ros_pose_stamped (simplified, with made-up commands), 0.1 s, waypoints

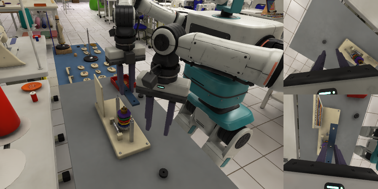R 461 -33 183, -1 0 -100, -100 1 1, 27. L 449 182 171, 1 0 -100, 69 -73 1, 44. Base. Camera 673 502 532, -39 -75 -54, -90 44 4
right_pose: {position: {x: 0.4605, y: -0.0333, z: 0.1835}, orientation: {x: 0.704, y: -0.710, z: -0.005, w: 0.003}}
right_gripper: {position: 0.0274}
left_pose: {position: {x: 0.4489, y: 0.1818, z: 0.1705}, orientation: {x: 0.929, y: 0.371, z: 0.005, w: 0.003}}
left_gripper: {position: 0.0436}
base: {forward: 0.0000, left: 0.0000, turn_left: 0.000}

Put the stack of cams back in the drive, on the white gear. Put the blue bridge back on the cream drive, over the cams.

right_pose: {position: {x: 0.4797, y: -0.0066, z: 0.1745}, orientation: {x: 0.707, y: -0.707, z: -0.004, w: -0.003}}
right_gripper: {position: 0.0174}
left_pose: {position: {x: 0.4424, y: 0.2172, z: 0.1498}, orientation: {x: 0.870, y: 0.493, z: 0.001, w: -0.002}}
base: {forward: -0.0003, left: 0.0000, turn_left: 0.000}
